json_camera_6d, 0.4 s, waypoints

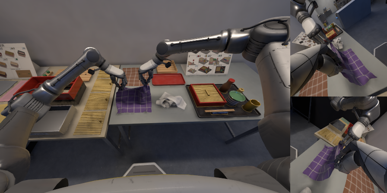R 4 -88 643, 0 68 73, -100 4 -4, 0, tips 18 44 133, 24 59 135, 6 52 134, -11 52 132. L -160 -62 652, 0 69 73, -100 3 -3, 0, tips 18 -47 133, 25 -62 136, 7 -60 135, -11 -54 131. Base. Head -3 50. Camera 1453, 0 -64 -77
{"right": {"position": [0.004, -0.088, 0.643], "rotation": [0.051, 0.730, -0.681, -0.999, 0.037, -0.035], "gripper": 0.000, "thumb": [0.018, 0.044, 0.133], "index": [0.024, 0.059, 0.135], "middle": [0.006, 0.052, 0.134], "ring": [-0.011, 0.052, 0.132]}, "left": {"position": [-0.160, -0.062, 0.652], "rotation": [0.045, 0.727, -0.686, -0.999, 0.035, -0.028], "gripper": 0.000, "thumb": [0.018, -0.047, 0.133], "index": [0.025, -0.062, 0.136], "middle": [0.007, -0.060, 0.135], "ring": [-0.011, -0.054, 0.131]}, "base": [0.000, 0.000, 0.000], "head": [-0.051, 0.873]}

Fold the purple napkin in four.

{"right": {"position": [0.002, -0.116, 0.686], "rotation": [0.051, 0.777, -0.627, -0.999, 0.039, -0.033], "gripper": 0.000, "thumb": [0.019, 0.055, 0.129], "index": [0.023, 0.051, 0.133], "middle": [0.006, 0.051, 0.133], "ring": [-0.011, 0.053, 0.132]}, "left": {"position": [-0.163, -0.089, 0.696], "rotation": [0.052, 0.781, -0.623, -0.999, 0.042, -0.030], "gripper": 0.000, "thumb": [0.019, -0.058, 0.129], "index": [0.023, -0.052, 0.132], "middle": [0.007, -0.055, 0.133], "ring": [-0.011, -0.054, 0.131]}, "base": [0.000, 0.000, 0.000], "head": [-0.050, 0.873]}
